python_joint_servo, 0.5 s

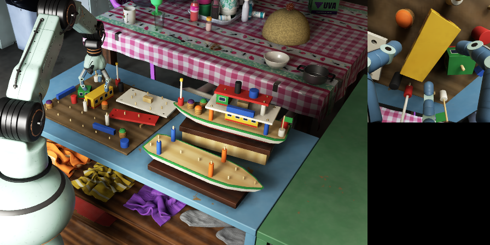R joints -21 47 77 -2 52 -66, 555 221 86, -1 0 -100, 2 100 0, 85, tips 0 -51 147, 44 25 147, -44 25 147. Torso joints 310. Base. Camera -726 -1010 1124, 70 43 -57, 54 -84 3
arm.servo_j([-0.373, 0.813, 1.346, -0.038, 0.907, -1.154])
arm.gripper.move(0.085)
arm.move_thumb(0.000, -0.051, 0.147)
arm.move_index(0.044, 0.025, 0.147)
arm.move_middle(-0.044, 0.025, 0.147)
torso.move(0.310)
base.move(0.000, 0.000, 0.000)

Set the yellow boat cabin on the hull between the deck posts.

arm.servo_j([-0.380, 0.824, 1.348, -0.037, 0.884, -1.152])
arm.move_thumb(0.000, -0.050, 0.147)
